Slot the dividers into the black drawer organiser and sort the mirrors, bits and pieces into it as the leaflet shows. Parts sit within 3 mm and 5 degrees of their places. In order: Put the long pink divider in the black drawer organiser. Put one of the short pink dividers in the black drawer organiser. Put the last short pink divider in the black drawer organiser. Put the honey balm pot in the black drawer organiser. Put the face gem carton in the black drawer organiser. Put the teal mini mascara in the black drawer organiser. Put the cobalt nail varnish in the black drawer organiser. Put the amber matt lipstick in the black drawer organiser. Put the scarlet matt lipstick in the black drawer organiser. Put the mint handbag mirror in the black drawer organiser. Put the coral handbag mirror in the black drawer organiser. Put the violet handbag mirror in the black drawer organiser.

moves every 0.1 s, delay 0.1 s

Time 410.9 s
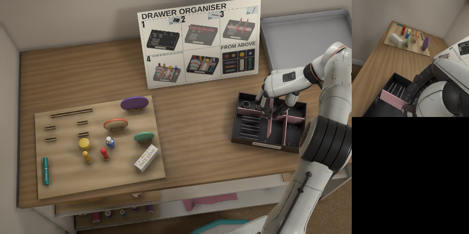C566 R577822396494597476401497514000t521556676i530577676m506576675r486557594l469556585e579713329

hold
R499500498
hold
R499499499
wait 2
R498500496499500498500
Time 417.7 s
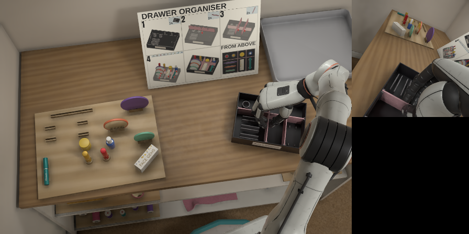C566 R576836393496598482402500518002t521554676i530576675m506577675r486557594l469556585e579712328

Rt501497500i500502500m500502500
Rt500495501m500502500
Rt499495501i500502500
Rt499498501i500500501m500501501
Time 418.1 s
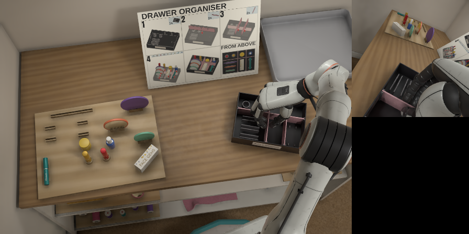C566 R576836393496598482402500518008t521550676i530579675m506579675r486557594l469556585e579712328

Rt499500500i500498500m500500501
Ri500498500
hold
Ri499499500m500500501
hold
R500497499m500501501
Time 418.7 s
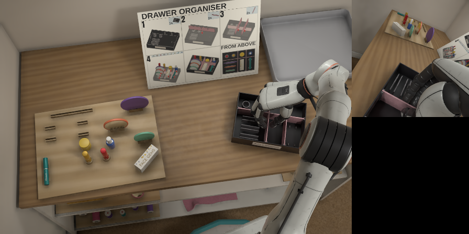C566 R576836393496598482402500518008t520549676i530577676m506579677r486557594l469556585e579712328

R499488499m500501501
R496478499
R481474497501500500500
R464477495
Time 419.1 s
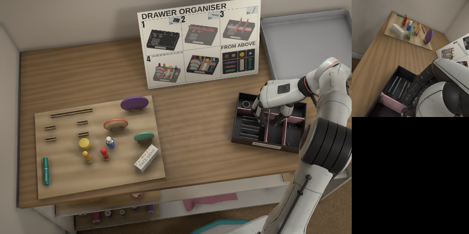C566 R575831393496598482402500518008t520549676i529577676m506580678r486557594l469556585e578710326

R452482493501499500500
R448486492502499500500
R446490493
R445492493502500500500
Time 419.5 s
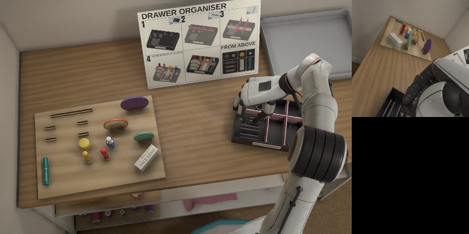C566 R556823391497599484401500517008t520549676i529577676m506581678r486557594l469556585e568703318

R449494493502499501500
R456495494502499501500
R467498495
R478500496
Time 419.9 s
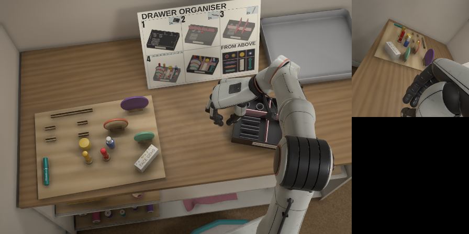C566 R534820388499599486401501515008t520549676i529577676m506581678r486557594l469556585e560699313

R489500498
hold
hold
R501500499501500501500
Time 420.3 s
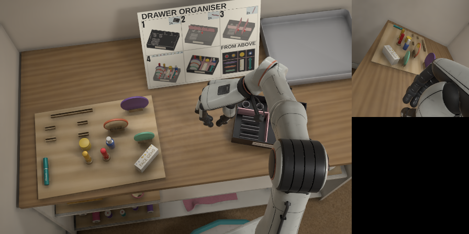C566 R528820387498599486401500515008t520549676i529577676m506581678r486557594l469556585e558698312

hold
hold
Ri501501501
Rt499493502i500511504m500496497
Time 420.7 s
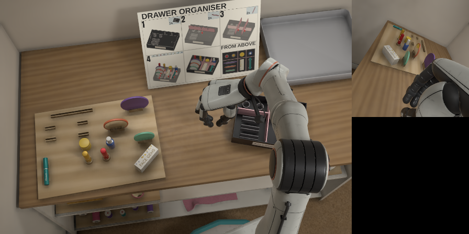C566 R528821387497599487401499516009t520549676i529577676m506581678r486557594l469556585e558698312

Rt499474504i498533507m501483479
Rt501453502i496554503m502477452
Rt502448498i494554497m503487440
Rt502463495i494537493m501500453
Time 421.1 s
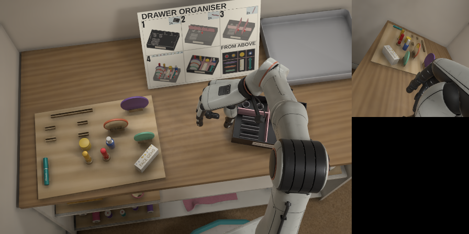C566 R528821387497599487401499515056t520513680i527622682m508558640r486557594l469556585e558698312

Rt501480496i496517495
hold
hold
hold
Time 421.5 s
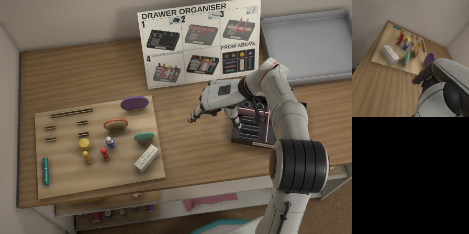C566 R528821387497599487401499515097t521485675i522645677m508562605r486557594l469556585e558698312

R497490499t500507502i500497501
R492482499t500512502i500491501
R477484497501500500500t500515501i500489500
R462491495501500500500t500511500i500490500
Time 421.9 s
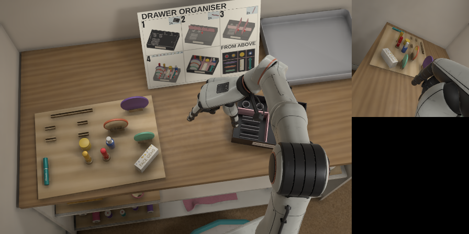C566 R525816387498599488401499515084t521494677i522637679m508562605r486557594l469556585e558697310

R449495493502500499500t500509499i499491499
R442496493t500511500i500489500
R441497492502499501500t500512500i500489500
R441498493503499501500t500512500i500488500
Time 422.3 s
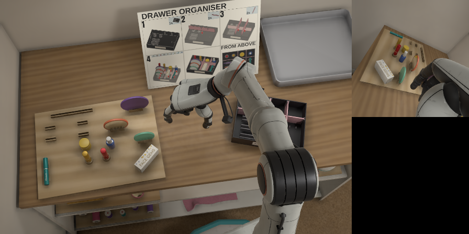C566 R503814385499599489401501515063t521508677i522624678m508562605r486557594l469556585e552696306

R439499492503500501500t500510500i500489500
R441499492503500501500t500509500i500489500
R440500492503500502500t500509500i500488500
R441501493503500502500t500509500i500489500
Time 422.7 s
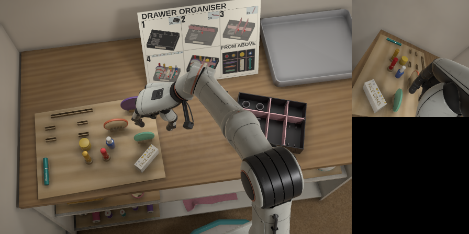C566 R473815381501600492401502514041t521523677i522607678m508562605r486557594l469556585e542697306

R441501493503499502500t500510500i500494500
R441502493503499502500t500499500
R440503493503500502500t500503499i500493499m500500499r500500498l501500499
R442503492503500501500t500503500i499498500m500500501r500499500l501500500
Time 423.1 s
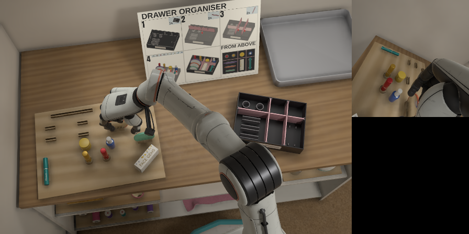C566 R451816379501600495401502513032t521528677i522602678m508561605r486557594l469556585e535699308

R441505492503500501500i500497499m500501500r500500499
R443507493503500502500t500501500i499501500m500501501r500500501
R451510494503500502500t500501500
R462512495
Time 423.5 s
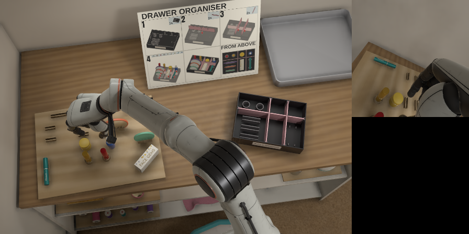C566 R425819376502600498401502513028t521532677i522600678m509562605r486557594l470556584e522705311

R480515497502500502500
R493516499
R500510501
hold
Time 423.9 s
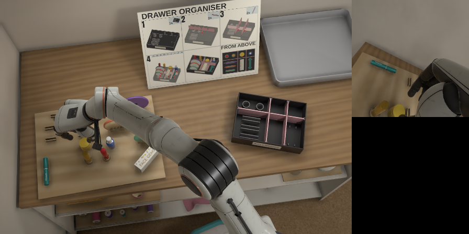C566 R417826375501600500401501512027t522533677i521600678m509562605r486557594l470556585e515710313

R502499500
hold
hold
hold
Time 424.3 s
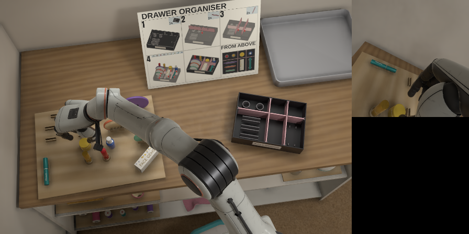C566 R417826375500600500401500513027t522533677i521600678m509562605r486557594l470556585e515710314

R502499500
hold
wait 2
R504508499500499500500
R506518498
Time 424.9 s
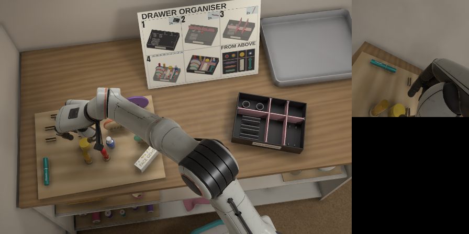C566 R417826375500600500401500512027t522533677i521600678m509562605r486557594l470556585e515710314

R505521498
R502517499500500501500
R501510500
hold
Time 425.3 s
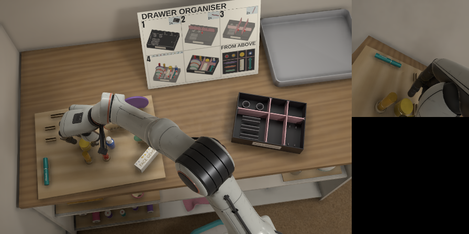C566 R419835374500600500401500512027t522533677i521600678m509562605r486557594l470556585e513713316

hold
hold
Rt500503500i500497500
R501499499t500505500i500495500
Ri500495500
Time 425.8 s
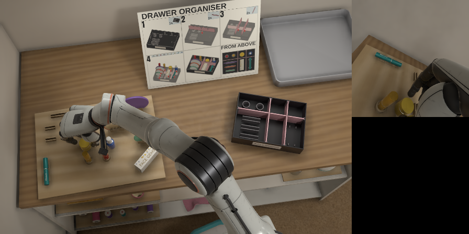C566 R419835374500600500401500512025t522534677i521599678m509562605r486557594l470556585e513713316

Rt500504500i500495500
Rt500504500i500495500
Rt500504500i500495500
Rt500502499i500497499r500500499
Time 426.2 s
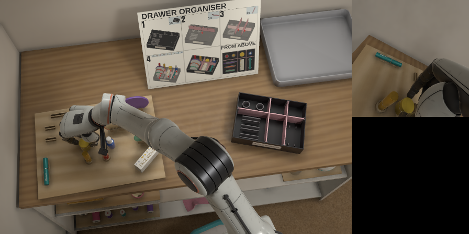C566 R419835374500600500401500512018t522539677i522594678m509562605r486557594l470556585e513713316

Rt500505498i500494498m500500497r500500497l500500498
Rt500509497i501490497m500500495r500500496l501500496
Rt500509498i501491498r500500496
Rm500500495r500500496l501501496
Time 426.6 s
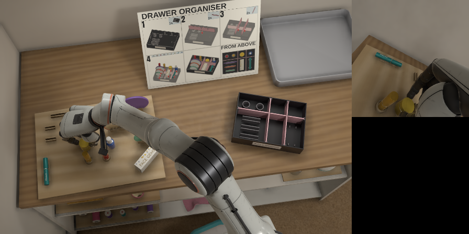C566 R419835374500600500401500512016t522540676i522592678m509562601r486557591l470556582e513713316

Rm500500496r500500496l501501496
Rm500500496r500501496
Rm500500496r500501496l500501497
Rm500500496r499501496l500501497
